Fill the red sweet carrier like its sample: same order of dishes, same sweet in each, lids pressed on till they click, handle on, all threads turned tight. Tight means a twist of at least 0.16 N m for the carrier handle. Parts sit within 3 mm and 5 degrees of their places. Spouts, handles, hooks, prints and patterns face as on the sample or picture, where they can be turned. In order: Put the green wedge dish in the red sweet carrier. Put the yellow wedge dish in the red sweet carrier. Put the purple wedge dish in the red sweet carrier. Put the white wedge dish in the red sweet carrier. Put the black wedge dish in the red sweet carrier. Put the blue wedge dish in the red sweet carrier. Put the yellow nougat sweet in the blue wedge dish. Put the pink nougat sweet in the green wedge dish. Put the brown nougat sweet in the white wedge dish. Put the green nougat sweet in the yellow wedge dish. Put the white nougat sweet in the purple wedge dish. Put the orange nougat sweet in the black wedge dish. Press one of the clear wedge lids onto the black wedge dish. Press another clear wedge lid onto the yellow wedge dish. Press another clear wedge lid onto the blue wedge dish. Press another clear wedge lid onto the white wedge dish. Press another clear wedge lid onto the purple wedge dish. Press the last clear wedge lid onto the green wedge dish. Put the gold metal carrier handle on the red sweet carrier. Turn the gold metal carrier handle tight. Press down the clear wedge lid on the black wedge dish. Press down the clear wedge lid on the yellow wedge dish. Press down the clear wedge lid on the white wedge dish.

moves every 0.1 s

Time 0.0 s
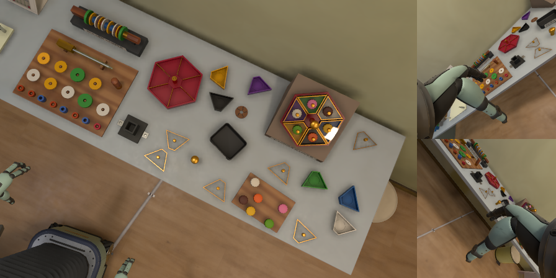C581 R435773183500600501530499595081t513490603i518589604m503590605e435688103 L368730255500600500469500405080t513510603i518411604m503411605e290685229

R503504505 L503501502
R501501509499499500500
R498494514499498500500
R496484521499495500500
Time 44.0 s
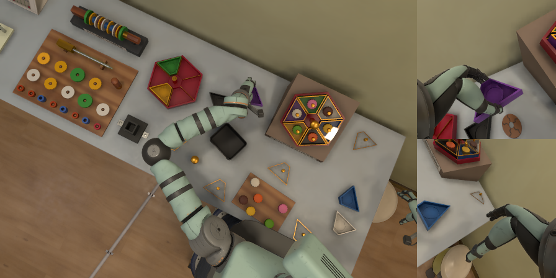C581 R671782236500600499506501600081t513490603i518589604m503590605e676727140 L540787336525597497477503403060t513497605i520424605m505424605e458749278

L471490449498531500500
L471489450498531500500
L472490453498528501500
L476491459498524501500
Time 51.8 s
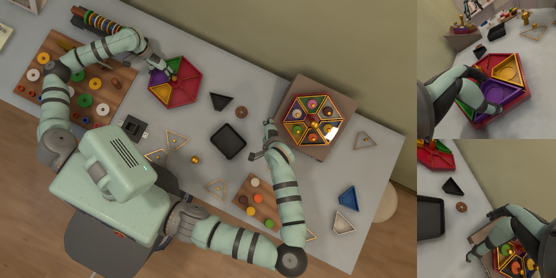C581 R553782299500600499508501600081t513490603i518589604m503590605e556727203 L455810364497597475403503524060t514497605i520424605m505424605e368773352

L499499499500501500500t500486500i499507500m500507500
Lt500495500i500502500m500502500
Lt500501500i500499500m500499500
Lt500501500i500499500
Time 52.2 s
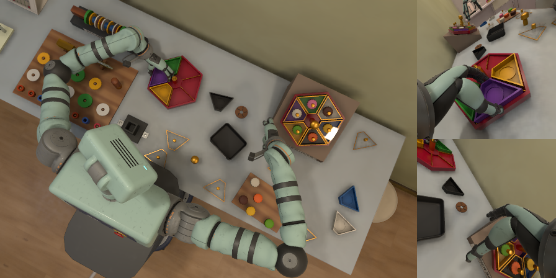C581 R553782299500600499508501600081t513490603i518589604m503590605e556727204 L455810364497597475403503525063t514499604i520423605m506423605e368773353

Lt500501500i500498500m500498500
Lt500502500i500498500m500498500
Lm500498500
Lt500501500m500498500
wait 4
L499497500
L499491500
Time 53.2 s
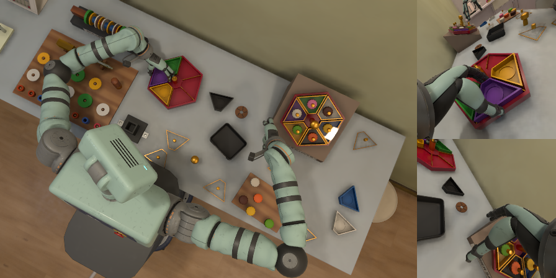C581 R553782299500600499508501600081t513490603i518589604m503590605e556727203 L455810364497597475403503525067t514501604i520421605m506420605e368773353

L499482499
L498469499501499501500
L494459501501498502500t499500500
L479459507503494501500
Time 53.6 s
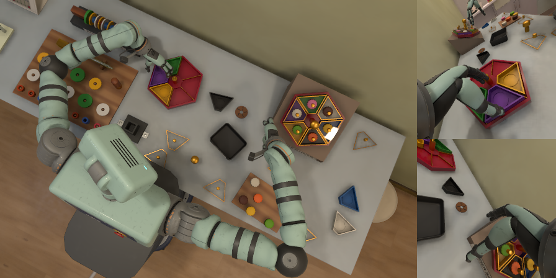C581 R553782299500600499508501600081t513490603i518589604m503590605e556727203 L454798365496597476403502523067t513501604i520421605m506420605e367766354

L463465513506488501500m500501500
L451475517507484500500
L446484519507483499500
L445488519508482500500
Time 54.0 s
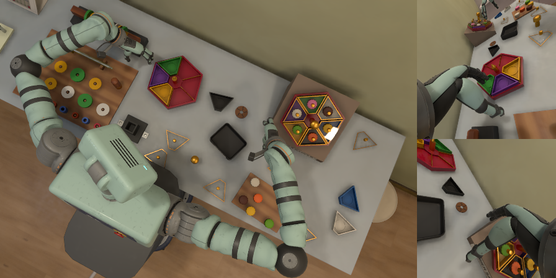C581 R553782299500600499508501600081t513490603i518589604m503590605e556727203 L434786373501599486400501501067t513501604i520421605m506421605e347756348

L447488519508483501500
L451489517507484502500
L458490515506486502500
L469492511505490501500
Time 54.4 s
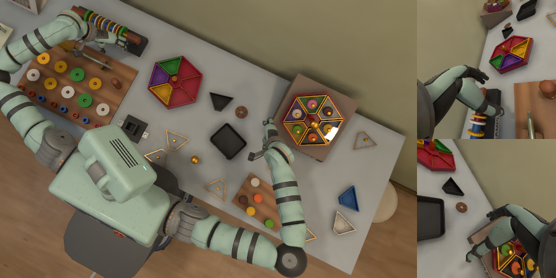C581 R553782299500600499508501600081t513490603i518589604m503590605e557727203 L413782381501600497403500477067t513501604i520421605m506421605e330744336

L480495506503494501500
L490497503502497501500
hold
hold
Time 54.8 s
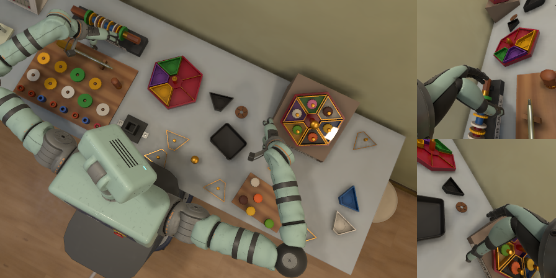C581 R553782299500600499508501600081t513490603i518589604m503590605e557727204 L408781383500600500404501471067t513501604i520421605m506421605e328740333

hold
hold
hold
hold
Ri501500500m501500500
Ri502500500
Rm502500500
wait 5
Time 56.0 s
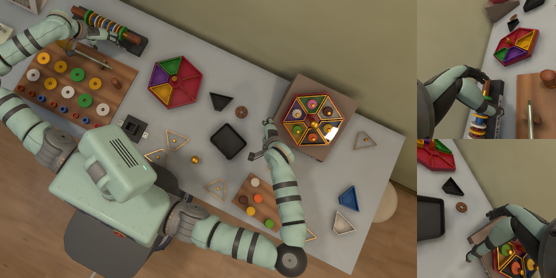C581 R553782299500600499508501600081t513490603i520589604m506590605e557727204 L408781383500600500404500471067t513501604i520421605m506421605e328740333

R503498498
R510497498500501498500
R520495497499503496500
R531492494499505494500
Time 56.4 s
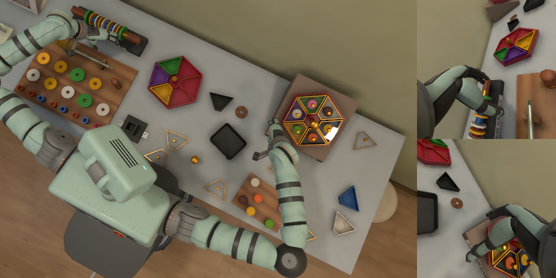C581 R560781299504600498511502599081t513490603i520589604m506590605e556727203 L408781383500600500404500471067t513501604i520421605m506421605e328740333

R542489490499506492500
R552485484499508490500e494489495
R561482476498510490500e495493491
R567478467499512490500e494495488
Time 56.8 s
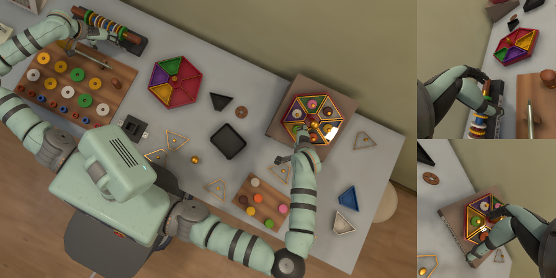C581 R585774290517598495525501597081t513490603i520589604m506590605e553721200 L408781383500600500404500471067t513501604i520421605m506421605e328740333

R570477455499515489500e491495484
R569479443499516490500e490498482
R565483433499516492500e490503479
R558490426499517495500e490507478
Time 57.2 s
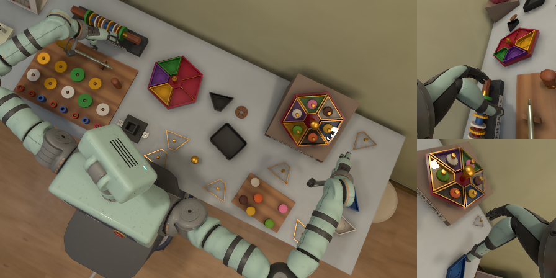C581 R614767264526596489547498588081t513490603i520589604m506590605e548720192 L408781383500600500404500471067t513501604i520421605m506421605e328740333

R548500423499517497500e491511479
R538509424500515499500e492515480
R528517430500513501500e494518483 L499499499
R519523440500511502500e495518486
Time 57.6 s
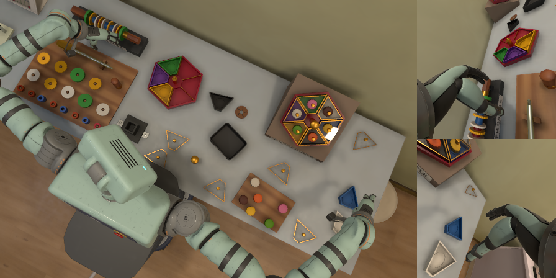C581 R629773232523596484564497576081t513490603i520589604m506590605e544726182 L408781383500600500404500471067t513501604i520421605m506421605e328740333

R512524452500508502500e497517490
R506521464499506502500e499514494
R503516476499504502500e498510496
R500508488500502501500e501505499
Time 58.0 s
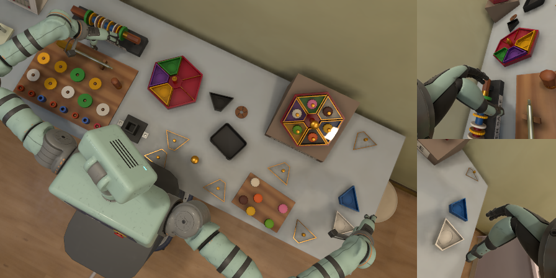C581 R632782218518597482570500571081t513490603i520589604m506590605e543732179 L408781383500600500404500471067t513501604i520421605m506421605e328740333

R499501495e501502500
hold
R499498500
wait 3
R498498499
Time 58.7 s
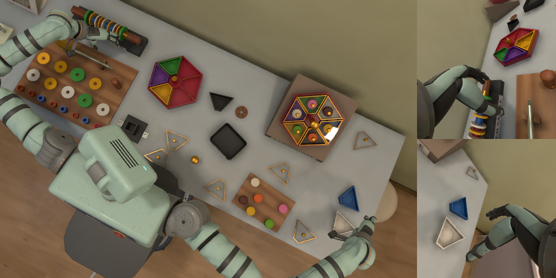C581 R632782218518597482571500571081t513490603i520589604m506590605e542733178 L408781383500600500404500471067t513501604i520421605m506421605e328740333

R497496499
R496495498
hold
hold
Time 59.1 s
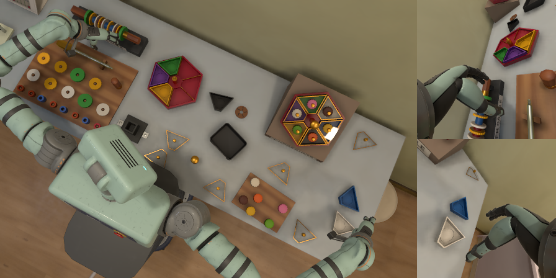C581 R631781217518597482571500571081t513490603i520589604m506590605e542733178 L408781383500600500404500471067t513501604i520421605m506421605e328740333

hold
R499504500t500504501i500494501m500495500
R499512500
R499522499t500504501m500495500
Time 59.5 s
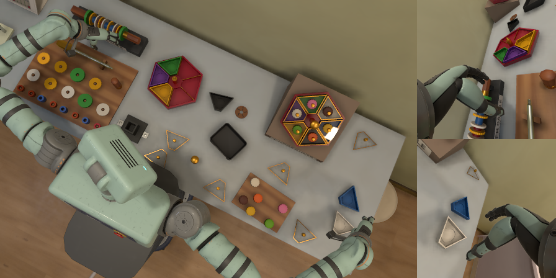C581 R631784218518597482571500571080t513493604i520584605m506586605e542733178 L408781383500600500404500471067t513501604i520421605m506421605e328740333

R499530499t500506501i500498500m500499500
R499534500t500516502i500493501m500494500
R499532500t500504501i500498500m500498500
R499524499t500497499i500502500e506505506
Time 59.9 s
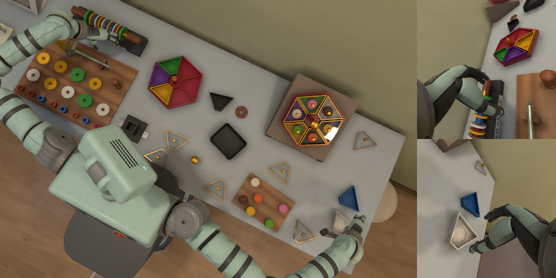C581 R631799218518597482570500571065t513503606i520579606m505581605e544734180 L408781383500600500404500471067t513501604i520421605m506421605e328740333

R499515499e504504504 Le501498501
R499506499e503502503
Re502500502 L499498499500500500500
hold
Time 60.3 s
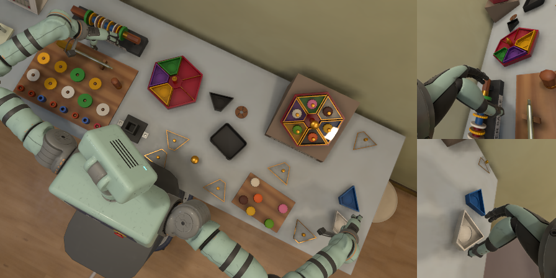C581 R631803217518597482570500571074t513496604i520583606m505582605e545735181 L408781383500600500404500471067t513501604i520421605m506421605e328739333

hold
hold
R498503499
R498509498499501500500
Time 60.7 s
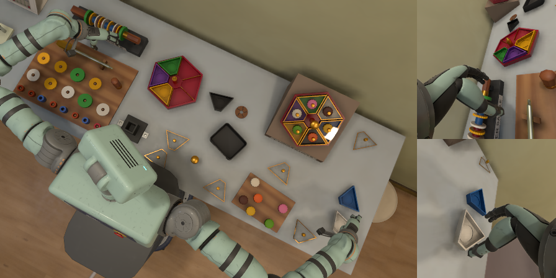C581 R631805217518597482571500571074t513496604i520583606m505582605e545736181 L408781383500600500404500471067t513501604i520421605m506421605e328739333

R498514498
R497518498
R497516499e506498508
R499511499e508495511
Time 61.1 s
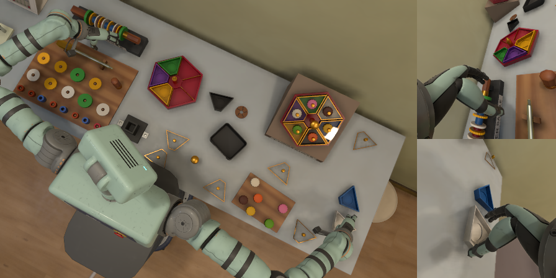C581 R630813217518596481571501570074t513496604i520583606m505582605e547735183 L408781383500600500404500471067t513501604i520421605m506421605e328739333

R499505499e506495509
Re503497505
hold
Rt500503500i500498500m500497500
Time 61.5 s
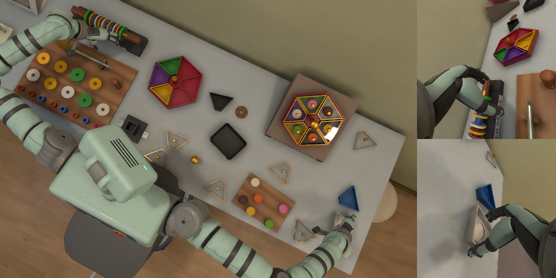C581 R630814217518596481571501570074t513496604i520583606m505582605e548734185 L408781383500600500404500471067t513501604i520421605m506421605e328739333

Rt500506500i500496500m500495500
Ri500496500m500495500
Rt500505500i500496500m500495500
Rt500505500i500496500m500495500
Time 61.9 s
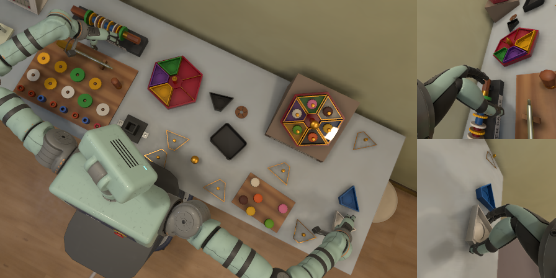C581 R630814217518596481571501570063t513502604i520577606m505577605e548734185 L408781383500600500404500471067t513501604i520421605m506421605e328739333

Rt500501500i500496500m500501500
Rt500502500i500501500m500499500
Rt500509500i500499500m500496499
Rt500516500i500495500m500493499
Rt500519499i500492500m500491499
hold
Rt501518499i499491500m500490499
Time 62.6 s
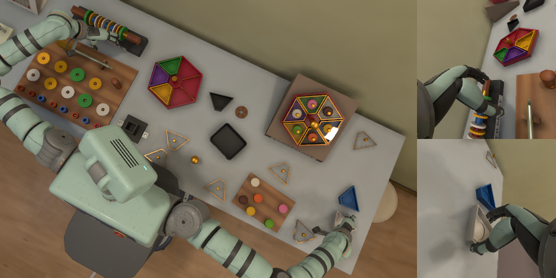C581 R630814217518596481571501570060t513504604i520577605m506577605e548734185 L408781383500600500404500471067t513501604i520421605m506421605e328739333

hold
hold
R499490499
R499480499e497492497
R498467500
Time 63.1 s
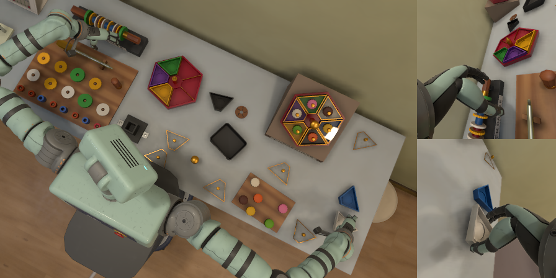C581 R630810217518596481571501570060t513504604i520576605m506576605e547732184 L408781383500600500404500471067t513501604i520421605m506421605e328739333

R496457503500500501500
R486456512
R474462524
R465477534
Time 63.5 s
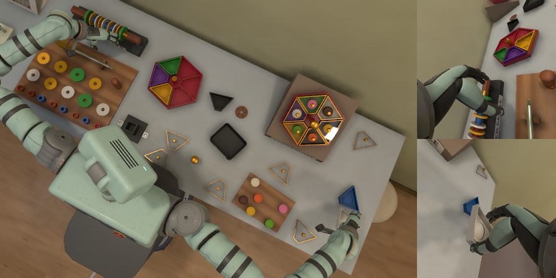C581 R625792222517597481571501570060t513504604i520576605m506576605e541727179 L408781383500600500404500471067t513501604i520421605m506421605e328739333

R459491540e493492496
R456498543501500500500e497496499
R456500543e501497502
R456500542e505499506
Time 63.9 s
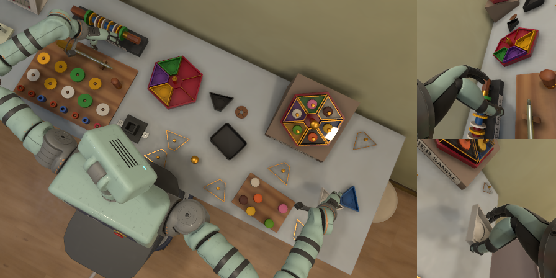C581 R607790241518596481571500570060t513504604i520576605m506576605e539724178 L408781383500600500404500471067t513501604i520421605m506421605e328739333

R456499543e510500510
R456500543500499501500e514501515
R456499542e517501520
R456499542
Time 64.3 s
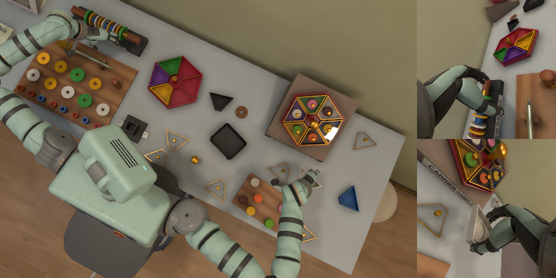C581 R588791260518596481571501571060t513504604i520576605m506576605e544724184 L408781383500600500404500471067t513501604i520421605m506421605e328739333

R457498542
R457499542501500500500
R457499542
R457499541
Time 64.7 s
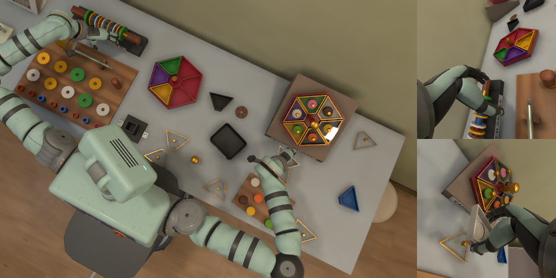C581 R569791280519596481571500571060t513504604i520576605m506576605e555725200 L408781383500600500404500471067t513501604i520421605m506421605e328739333

R457499541
R457498542e514501564
R457498542e508501567
R457498541500499500500e501501567
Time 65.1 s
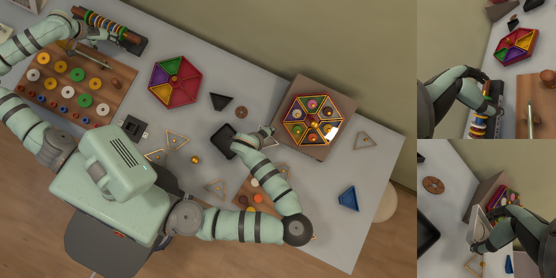C581 R550790299519596481571500571060t513504604i520576605m506576605e561727227 L408781383500600500404500471067t513501604i520421605m506421605e328739333

R457499541e494501567
R457498541e486499567
R457499541e480497563
R457499541e475499559
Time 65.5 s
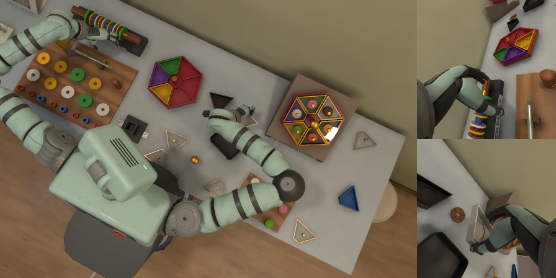C581 R532791318519596481570501571060t513504604i520576605m506576605e556726256 L408781383500600500404500471067t513501604i520421605m506421605e328739333

R457498541
R457499541
R458499541
R458499541501499501500
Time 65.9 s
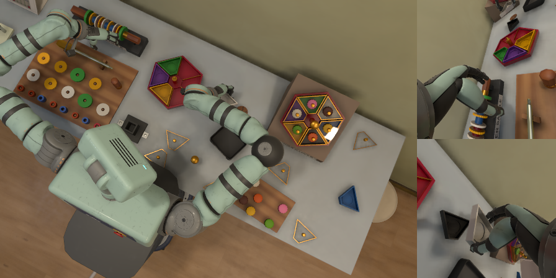C581 R513791337519596480570501571060t513504604i520576605m506576605e541726280 L408781383500600500404500471067t513501604i520421605m506421605e328739333

R458498541
R458498541
R458499541
R459500541
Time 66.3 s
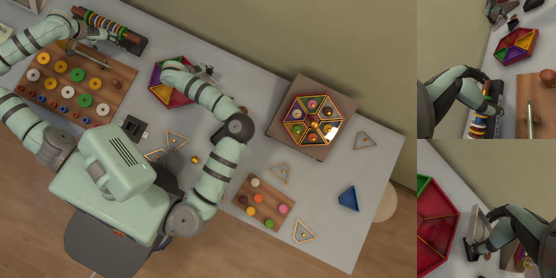C581 R494791356519596480570501571060t513504604i520576605m506576605e521729296 L408781383500600500404500471067t513501604i520421605m506421605e328739333

R461503540
R469515531
R479527520
R491527510502499500500
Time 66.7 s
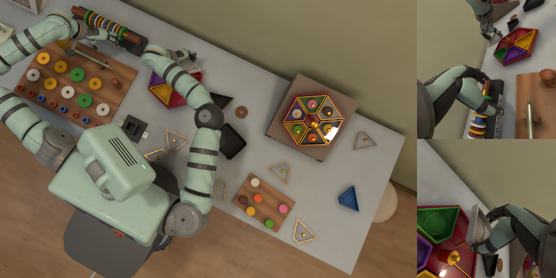C581 R479797370518596480570501571060t513504604i520576605m506576605e501739304 L407781383500600500404500471067t513501604i520421605m506421605e328739333

R499519502
R502509499
hold
hold
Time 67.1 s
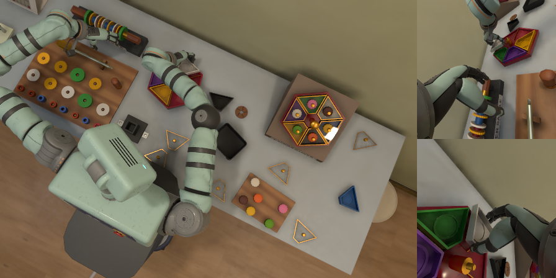C581 R479803371519597482570500572060t513504604i520576605m506576605e499742304 L408781383500600500404500471067t513501604i520421605m506421605e328739333

hold
hold
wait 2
R501498498
R502498497
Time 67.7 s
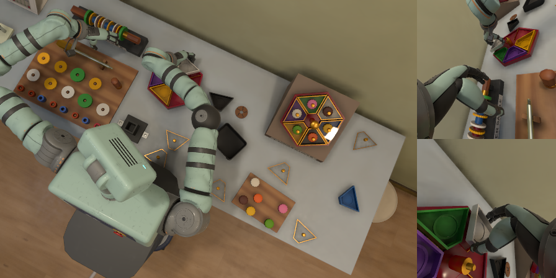C581 R479803371519597482570500572060t513504604i520576605m506576605e500742304 L408781383500600500404500471067t513501604i520421605m506421605e328739333

R502499497
hold
R501498498
hold
hold
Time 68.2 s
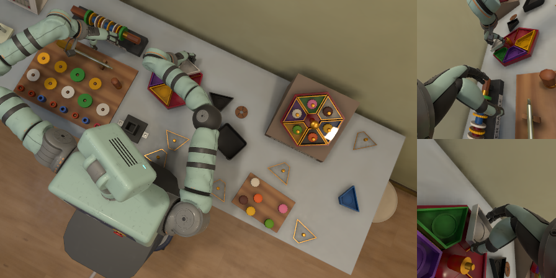C581 R480803371519597482570500572060t513504604i520576605m506576605e500742304 L408781383500600500404500471067t513501604i520421605m506421605e328739333

R501502498
R501506497
R501508497
R501509497499500500500
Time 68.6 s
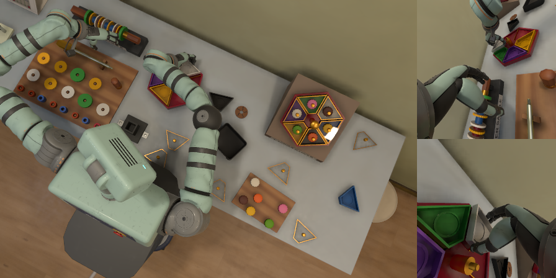C581 R480806371519597482570500572060t513504604i520576605m506576605e501744304 L408781383500600500404500471067t513501604i520421605m506421605e328739333

R501509498
R500507498
R500503498
hold
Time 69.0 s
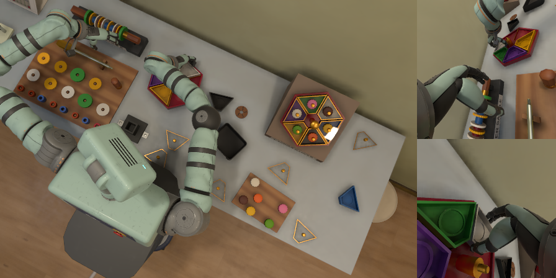C581 R480810370519596481570501572060t513504604i519576605m506576605e500746304 L408781383500600500404500471067t513501604i520421605m506421605e328739333

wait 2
Rt501514500i500494501m499493500
Rt500505500i500498500m500498500
Rt500499500i500501500m500501500
Rt500499500i500501500
Rt500498500i500502500m500502500
Rt500498500i500502500m500502500
Rt500498500i500502500m500502500
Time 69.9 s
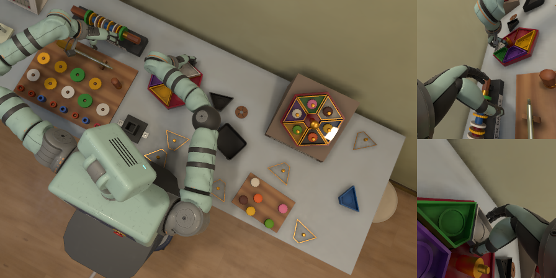C581 R480810370519596481570501572067t513500604i520580605m505580605e500746304 L408781383500600500404500471067t513501604i520421605m506421605e328739333

Rt500498500i500501500m500501500
Rt500499500
Ri500499500
Rm500499500
hold
R500496498
R500490498
R501483499
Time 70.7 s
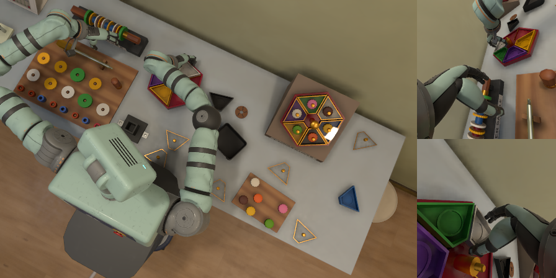C581 R480807371519596481570501572067t513499604i520579605m505579605e500745304 L408781383500600500404500471067t513501604i520421605m506421605e328739333

R502471498
R506461495501499500500
R521462489502497501500
R537470482502495503500
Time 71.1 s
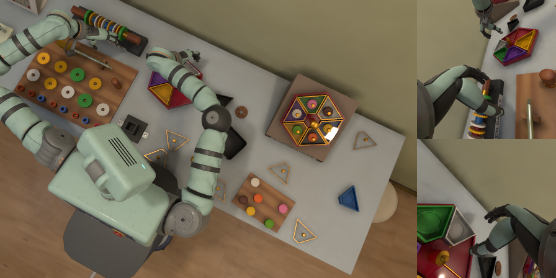C581 R486793368518597484567500574067t513499604i520579605m505579605e508736302 L407781383500600500404500471067t513501604i520421605m506421605e328739333

R548482478502494504500
R553492476502494503500
R553497473502494503500
R552497471502493504500
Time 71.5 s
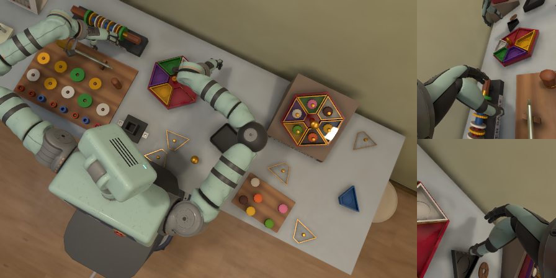C581 R508789357514598490559500580067t513499604i520579605m505579605e533732288 L408781383500600500404500471067t513501604i520421605m506421605e328739333

R550497468502493504500
R548497464502494504500
R544497461502494504500
R540497458502494503500
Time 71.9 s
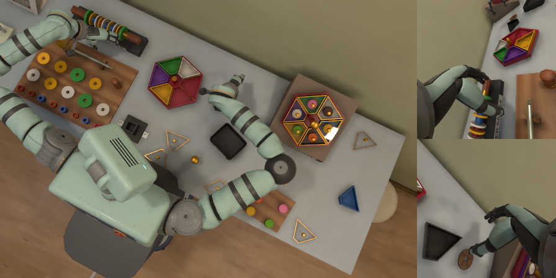C581 R528789341509599495551500586067t513499604i520579605m505579605e554734265 L408781383500600500404500471067t513501604i520421605m506421605e328739333

R537497455501494503500
R535497452501494504500
R533497451501494504500
R532497452501495504500
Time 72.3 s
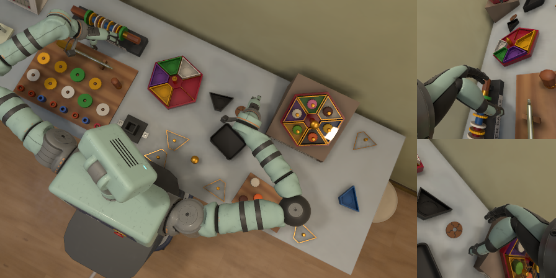C581 R543788320504600498542500591067t513499604i520579605m505579605e562733236 L408781383500600500404500471067t513501604i520421605m506421605e328739333

R529498456501495504500
R525498462501495503500
R518498472500497502500
R511498483500499502500
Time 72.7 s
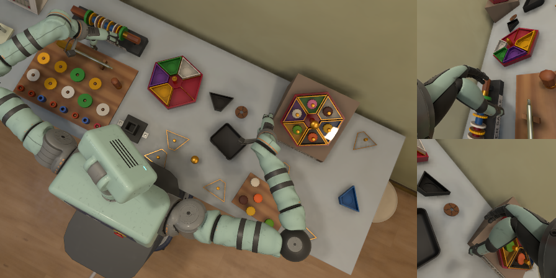C581 R552787306500600500537500593067t513499604i520579605m505579605e560728213 L408781383500600500404500471067t513501604i520421605m506421605e328739333

R505498492
hold
hold
hold
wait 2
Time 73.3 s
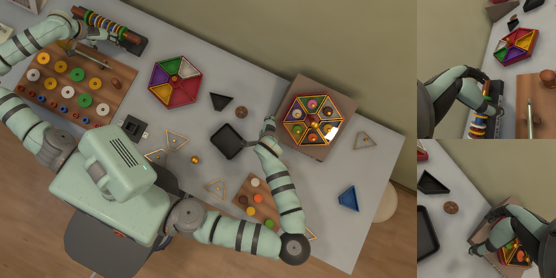C581 R553787305500600500537500593067t513499604i520579605m505579605e559728211 L408781383500600500404500471067t513501604i520421605m506421605e328739333

R499499500
hold
R499499499
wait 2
B500499500
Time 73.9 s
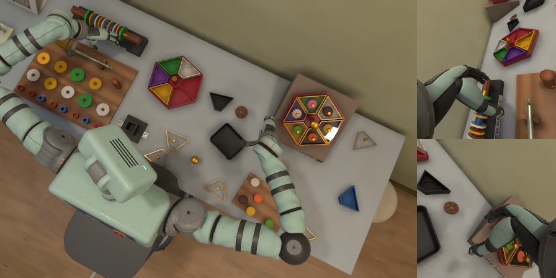C581 R553787305500600500537500593067t513499604i520579605m505579605e559728211 L408781383500600500404500471067t513501604i520421605m506421605e328739333

B499490500
B498476500
B497464500
B497461500
